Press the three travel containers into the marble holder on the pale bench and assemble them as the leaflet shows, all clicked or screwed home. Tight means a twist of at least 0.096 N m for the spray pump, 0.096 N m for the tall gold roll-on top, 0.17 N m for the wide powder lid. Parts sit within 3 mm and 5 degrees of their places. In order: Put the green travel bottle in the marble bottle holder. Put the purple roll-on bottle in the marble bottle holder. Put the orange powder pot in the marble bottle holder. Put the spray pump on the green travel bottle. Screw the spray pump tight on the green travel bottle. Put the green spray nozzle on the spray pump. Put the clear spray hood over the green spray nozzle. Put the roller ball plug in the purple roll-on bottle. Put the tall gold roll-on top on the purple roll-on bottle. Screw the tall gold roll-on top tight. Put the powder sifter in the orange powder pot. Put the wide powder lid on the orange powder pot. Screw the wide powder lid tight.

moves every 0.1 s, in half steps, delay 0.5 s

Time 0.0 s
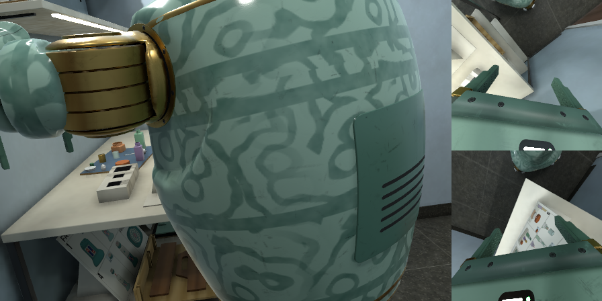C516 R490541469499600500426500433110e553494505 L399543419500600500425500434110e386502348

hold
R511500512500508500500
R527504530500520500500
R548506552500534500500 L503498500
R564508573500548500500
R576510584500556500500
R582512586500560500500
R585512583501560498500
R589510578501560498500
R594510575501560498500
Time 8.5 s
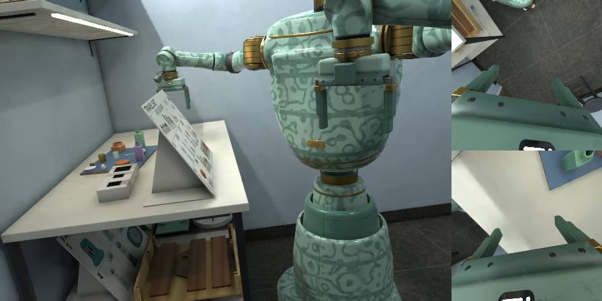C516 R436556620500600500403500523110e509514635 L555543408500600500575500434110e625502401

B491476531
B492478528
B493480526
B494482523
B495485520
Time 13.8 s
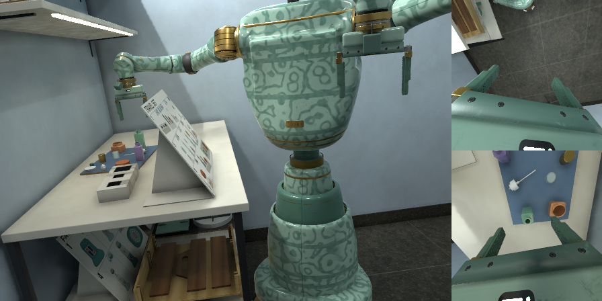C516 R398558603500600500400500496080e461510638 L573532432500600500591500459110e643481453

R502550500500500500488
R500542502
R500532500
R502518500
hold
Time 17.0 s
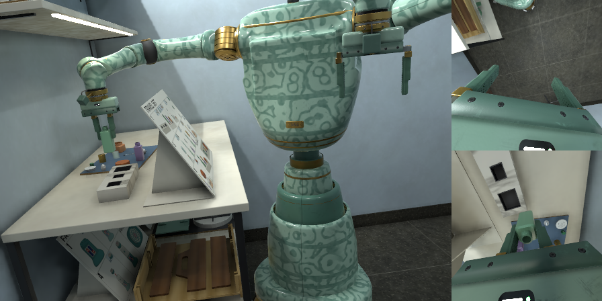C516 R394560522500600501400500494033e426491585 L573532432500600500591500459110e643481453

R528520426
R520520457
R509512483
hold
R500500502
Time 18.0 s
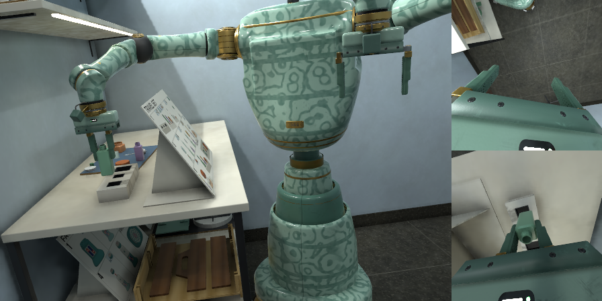C516 R406565484500600500400500492033e428491551 L573532432500600500591500459110e643481453

hold
R500498502
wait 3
R506510500
R512522499500498500500
R512528497500496500500
R510528497500496500500
R508524501
R504520502
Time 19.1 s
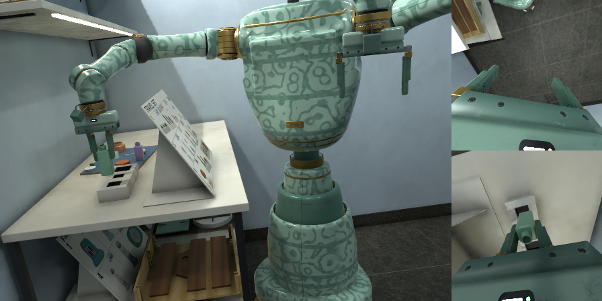C516 R406565485500600500400500491033e428491551 L573532432500600500591500459110e643481453

R500518502
R500516500
R500516502500498502500
R500516502
R500514502
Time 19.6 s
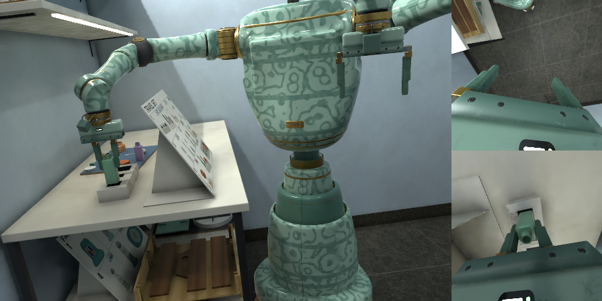C516 R408572484500600501401500489033e429494550 L573532432500600500591500459110e643481453

R498512502
R498514502
R498520502
hold
hold
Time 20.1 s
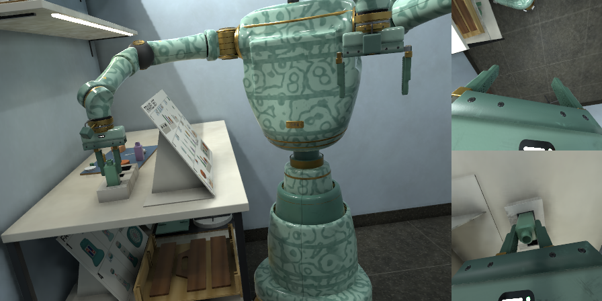C516 R408577484500600500401500488033e429497549 L573532432500600500591500459110e643481453

hold
R500508502502500500519
R500500502
R500492500
hold
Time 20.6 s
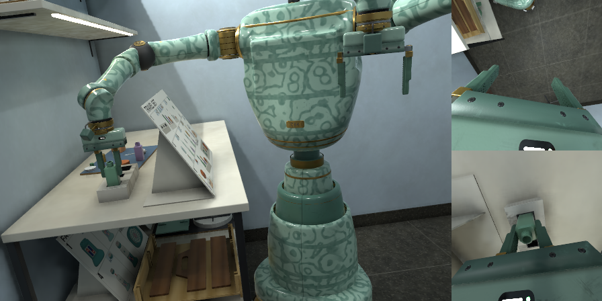C516 R408578484500600500401500488033e429497549 L574532432500600500591500459110e643481453

hold
hold
R498500500
hold
hold
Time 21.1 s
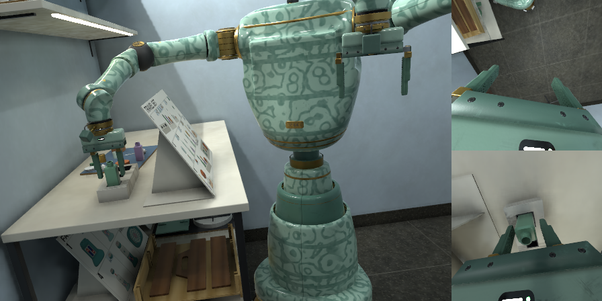C516 R408578484500600501401500488052e429497549 L573532432500600500591500459110e643481453

R502474500
R500448502500502500500
R495434510500506500500
R488436525500514500500
R475450560500532500500
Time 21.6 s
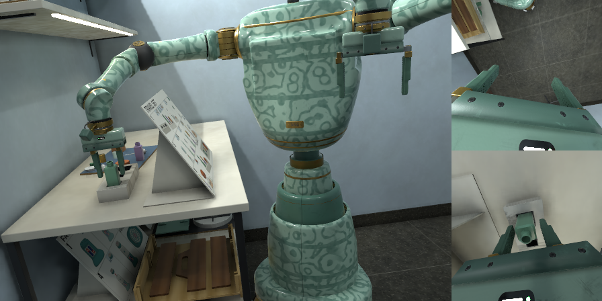C516 R408578484500600501401500488052e429497549 L573532432500600500591500459110e643481453

R464470595500550500500
R462484615500564500500
R470492620500572498500
R480496621500576498500
R488498621502578500494
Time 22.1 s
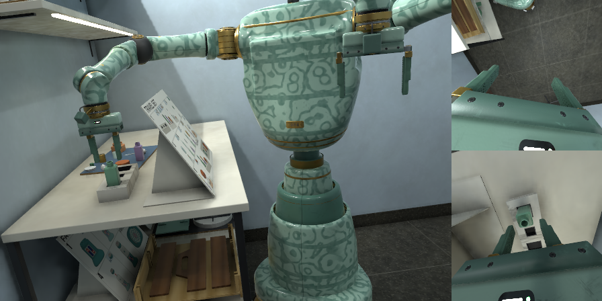C516 R407565487500600500400500493052e428491554 L573532432500600500591500459110e643481453

R498502624502578500500
R506504625502578500500
R516506624502576500500
R524508620502574500500e556546605
R533516611502566498500e559548591
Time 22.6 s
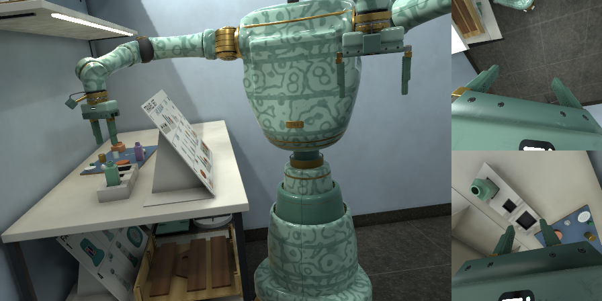C516 R398560516500600499414500550052e425492582 L573532432500600500591500459110e643481453

R536524597502554498500e562542579
R528528569502538500500e548524556
R521530538500524500500e530516531
R509520515502512498500
R502506504
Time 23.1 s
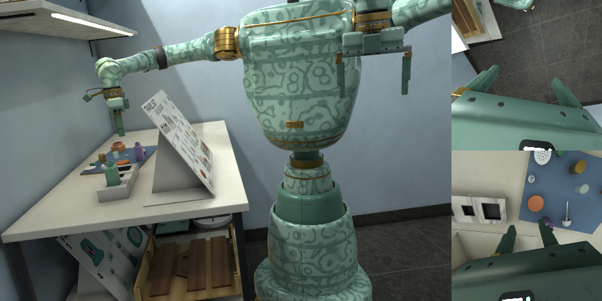C516 R400561549499600500468500595046e436502613 L573532432500600500591500459110e643482453

hold
hold
hold
hold
hold
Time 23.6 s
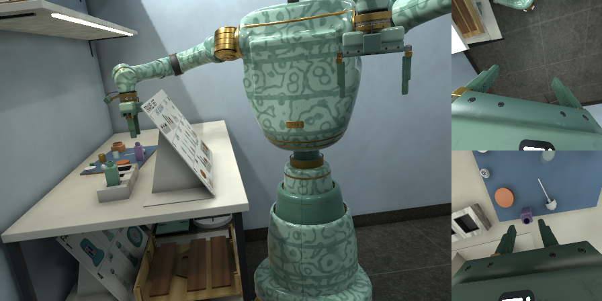C516 R407568564500600500500500600046e446509625 L573532432500600500591500459110e643481453

R500520500
R500540498500502500500
R500552498
R502554498498502502488e500520494
R502546500e500508498
R502534502e495498494
R502520502500500500500e496494498
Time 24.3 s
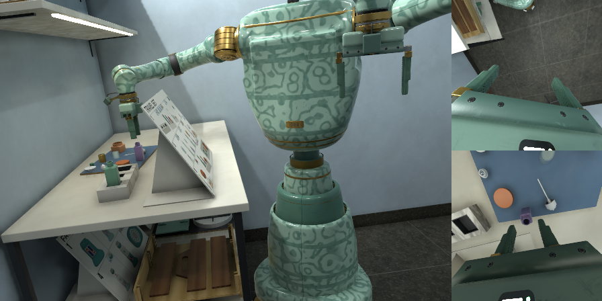C516 R407570565500600500500500600046e446509625 L573532432500600500591500459110e643481453

hold
hold
hold
R500498500500500500466
hold
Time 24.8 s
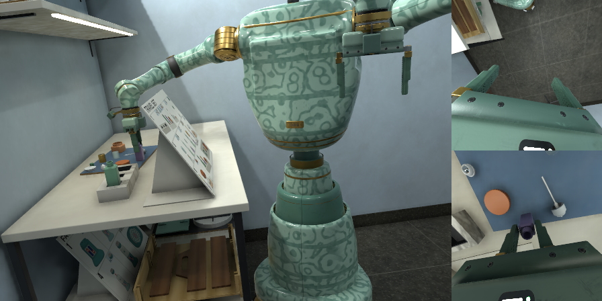C516 R407582564500600500502500600034e445511624 L573532432500600500591500459110e643481453

hold
hold
hold
hold
R500472498
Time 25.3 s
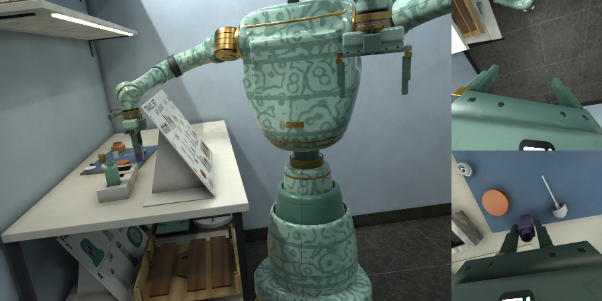C516 R407583564500600500502500600029e445510623 L573532432500600500591500459110e643482453

R499446490
R501432462500496500500
R500432430
R500448404502494498500
R499468388500492498500
R498482383500492500500
R498490383498494500500
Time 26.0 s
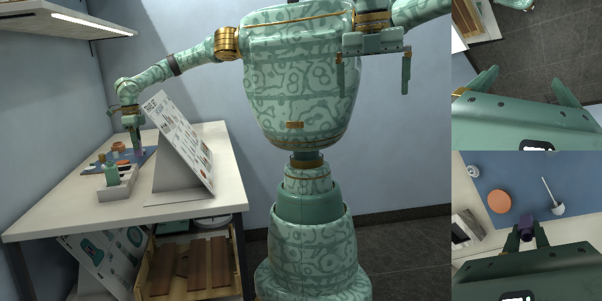C516 R407576562500600500501500600027e443507622 L573532432500600500591500459110e643482453

R500496382498494500500
R500502382498494502500
R497508387498494502500
R498516400498496500500e493484393
R498522430498496500500
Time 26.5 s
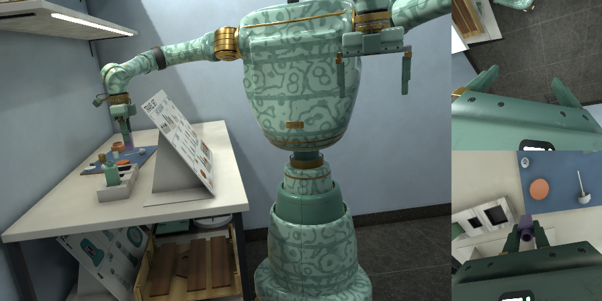C516 R407566534501600501495499600027e429497598 L573532432500600500591500459110e643482453

R499524462
R499516486
hold
hold
hold
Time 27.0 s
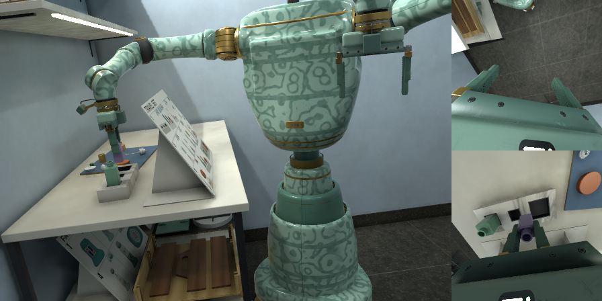C516 R407568504501600501490500599027e425491569 L573532432500600500591500459110e643481453

hold
hold
hold
R500512500
R500524500
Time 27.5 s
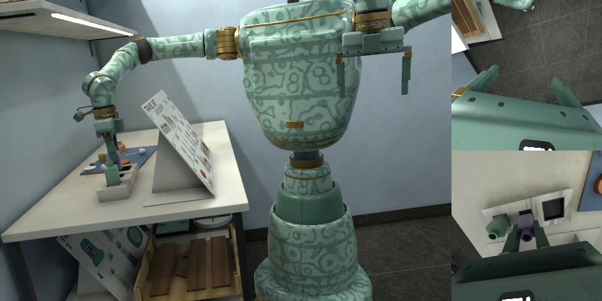C516 R407571501501600500489500599027e425492567 L573532432500600500591500459110e643481453

R500526500
R500522500
R500518500
R500516500
R500516500
R500516500
R500514500
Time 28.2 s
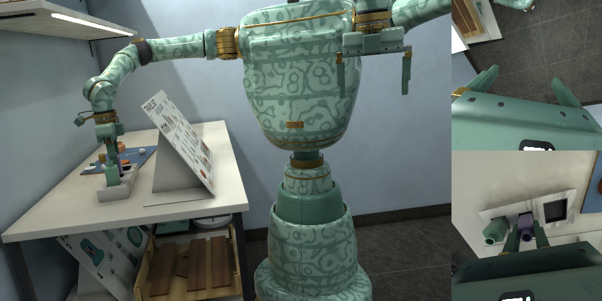C516 R406575501501600500489500599027e425494566 L573532432500600500591500459110e643481453

R500514502
R500516502
R500520502
R500520502502500500500
hold
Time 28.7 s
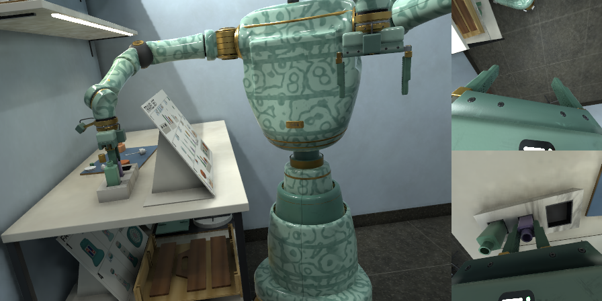C516 R406580501501600500489500599027e425496565 L573532432500600500591500459110e643481453

hold
R498510502502500500519
R498500502
R500494500
hold
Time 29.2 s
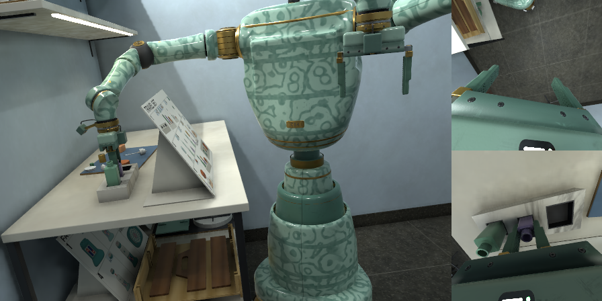C516 R407581501501600500489500599027e425496564 L574532432500600500591500459110e643481453

hold
hold
hold
hold
hold
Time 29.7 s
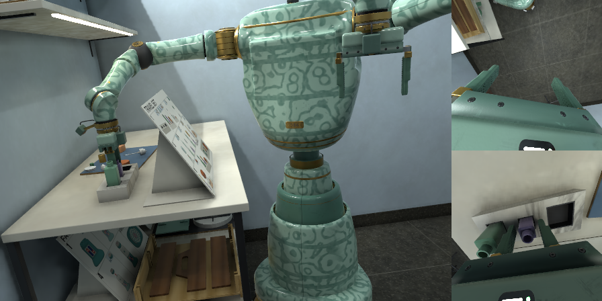C516 R406581501501600500489500599046e425496564 L573532432500600500591500459110e643482453

R500474500
R500450502
R497438516
R491440537
R478456572
R468476602
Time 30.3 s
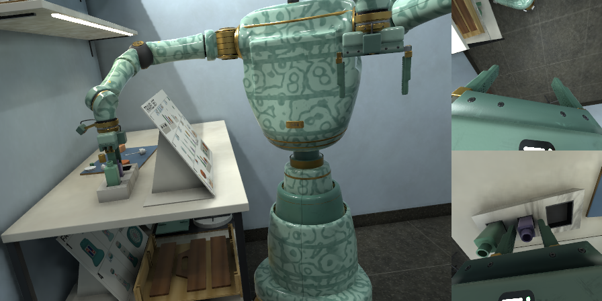C516 R407580501501600501489499599046e425495565 L573532432500600500591500459110e643481453

R464488615
R464492619500500498516
R464496619
R464498617500500500500
R464500617
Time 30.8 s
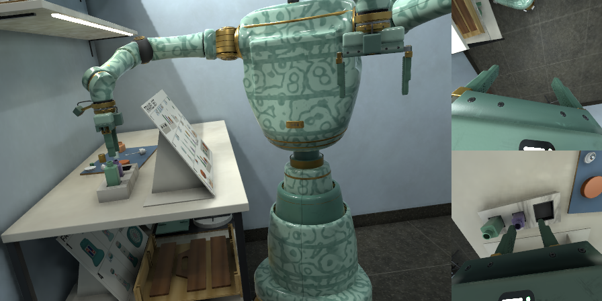C516 R403566512500600500489500599046e425492582 L573532432500600500591500459110e643482453

R464502619e536532569
R464502621e535528561
R464504619e536524553
R464506619
R462506619
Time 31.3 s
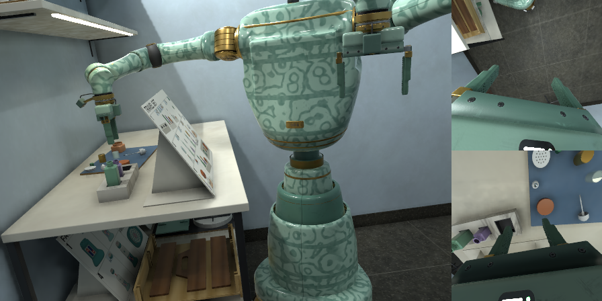C516 R394564540501600499489501599062e431498603 L573532432500600500591500459110e643482453

R462510619
R464514617
R465524611502500502500e511508511
R470532598e504514502
R478538566
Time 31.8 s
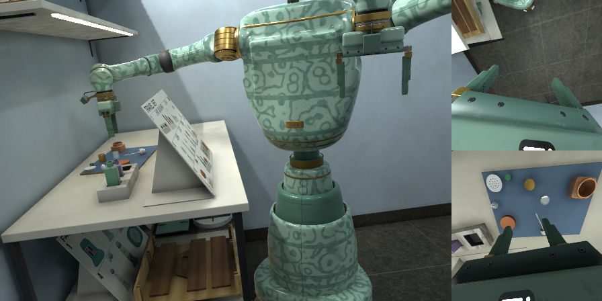C516 R384565572501600499489501599062e440505618 L573532432500600500591500459110e643482453

R489536535
R495520514
hold
hold
R500500502
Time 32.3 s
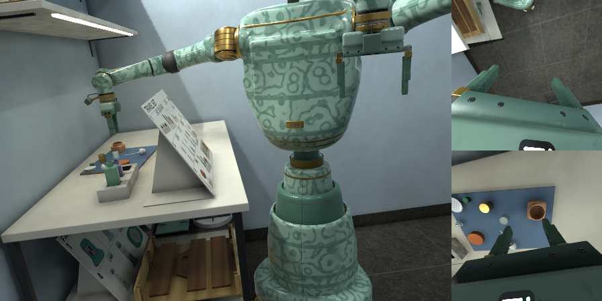C516 R375571602500600499489501599062e443506623 L573532432500600500591500459110e643482453

hold
hold
hold
R500516500
R500534500500500500486
R500538500
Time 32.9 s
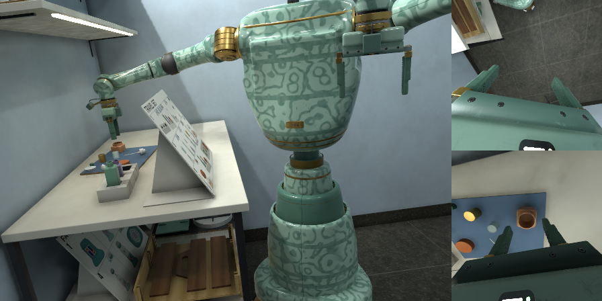C516 R373575607500600500489500599062e443507622 L573532432500600500591500459110e643482453

R500530500
R502516500
hold
hold
hold
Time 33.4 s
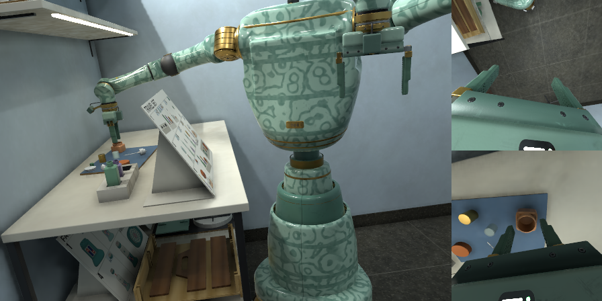C516 R373580606500600500489500599048e442508621 L573532432500600500591500459110e643482453

R500500502500500500460
R500498502500500500460
R500498500500500500460
hold
hold
hold
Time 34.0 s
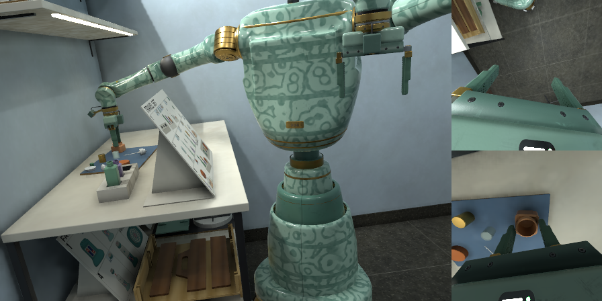C516 R373583606500600500489500599048e442510620 L573532432500600500591500459110e643482453

R502472496
R505444488500498500500e509486515
R517434459500496500500e511488517
R528438424500494500500
R534454400500492500500
R539470389500490498500
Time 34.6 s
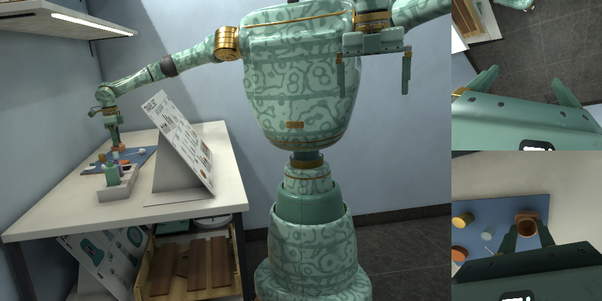C516 R373583606500600500489500599040e442510620 L573532432500600500591500459110e643482453

R542480383498490498500
R542486383498488498500e478496472
R544492383500488498500e473494464
R542494381500490500500e470490455
R542498383498490500500
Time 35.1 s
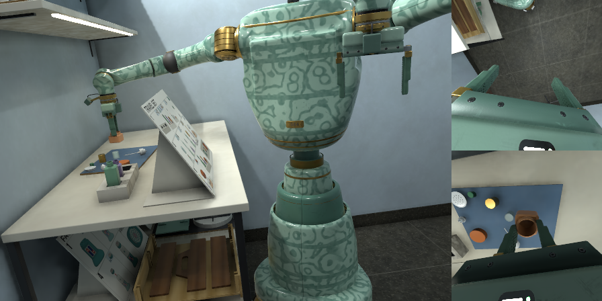C516 R378569592499600500485499599040e444506623 L573532432500600500591500459110e643481453

R542498385498490500500
R542502385498490500500
R542504385498490500500
R539508389500492500500
R536514399500492500500
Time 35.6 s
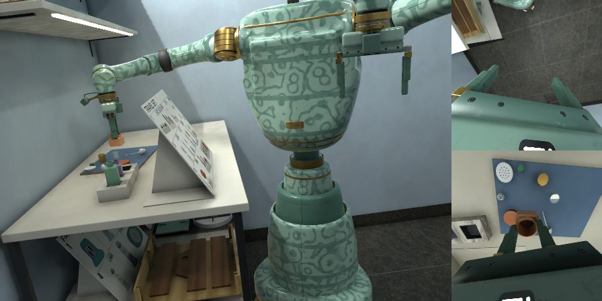C516 R389566560499600501475499597040e437503615 L573532432500600500591500459110e643482453

R526520428498494500500
R515522459
R505514482
hold
hold
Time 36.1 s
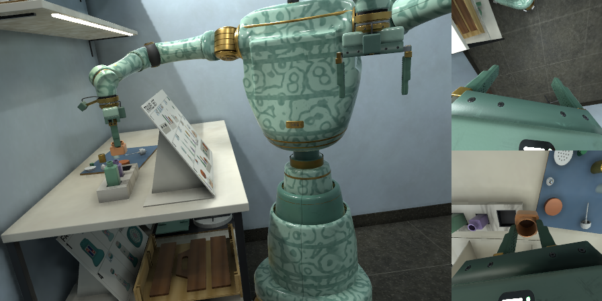C516 R400567529499600501467499594040e428496595 L573532432500600500591500459110e643481453

hold
hold
R502500500
hold
hold
